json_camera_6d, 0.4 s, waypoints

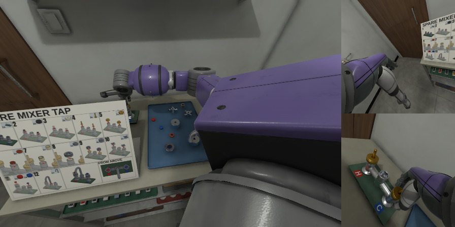R -244 -36 627, 0 74 68, -48 -59 65, 44, tips 14 17 124, 24 76 125, 7 76 125, -10 40 63. L -424 237 -15, 0 73 68, 86 34 -37, 96, tips 15 12 123, 21 -106 124, 4 -106 125, -13 -107 122. Base. Head -59 43. Camera 484, 0 -74 -68
{"right": {"position": [-0.244, -0.036, 0.627], "rotation": [-0.877, 0.327, -0.351, -0.480, -0.592, 0.647], "gripper": 0.044, "thumb": [0.014, 0.017, 0.124], "index": [0.024, 0.076, 0.125], "middle": [0.007, 0.076, 0.125], "ring": [-0.010, 0.040, 0.063]}, "left": {"position": [-0.424, 0.237, -0.015], "rotation": [0.507, -0.585, 0.633, 0.862, 0.344, -0.373], "gripper": 0.096, "thumb": [0.015, 0.012, 0.123], "index": [0.021, -0.106, 0.124], "middle": [0.004, -0.106, 0.125], "ring": [-0.013, -0.107, 0.122]}, "base": [0.000, 0.000, 0.000], "head": [-1.038, 0.742]}

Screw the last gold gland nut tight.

{"right": {"position": [-0.244, -0.037, 0.627], "rotation": [-0.789, 0.415, -0.452, -0.614, -0.538, 0.578], "gripper": 0.034, "thumb": [0.015, 0.019, 0.124], "index": [0.024, 0.070, 0.125], "middle": [0.007, 0.068, 0.125], "ring": [-0.010, 0.040, 0.066]}, "left": {"position": [-0.424, 0.237, -0.015], "rotation": [0.507, -0.584, 0.633, 0.862, 0.344, -0.373], "gripper": 0.096, "thumb": [0.015, 0.012, 0.123], "index": [0.021, -0.106, 0.124], "middle": [0.004, -0.106, 0.125], "ring": [-0.013, -0.107, 0.122]}, "base": [0.000, 0.000, 0.000], "head": [-1.037, 0.742]}
